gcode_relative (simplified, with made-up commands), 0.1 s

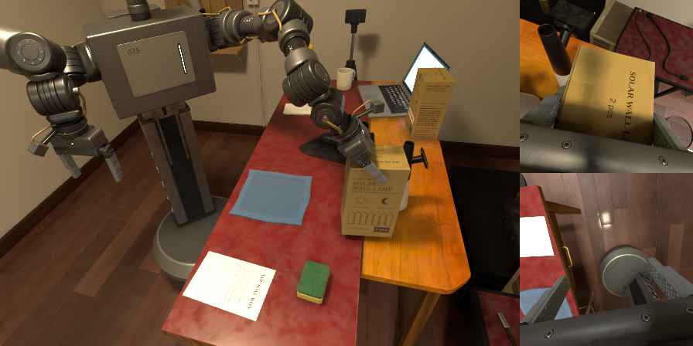R 454 -270 300, 0 0 -100, -64 -77 0, 110. L 756 361 244, 39 51 -76, 79 -61 0, 99. Camera 1187 -168 757, -70 32 -63, 47 88 -8

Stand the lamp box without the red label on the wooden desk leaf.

T2 G91 G1 X14.3 Y8.7 Z-0.3 A0.1 B-0.2 C-4.1 S95.0
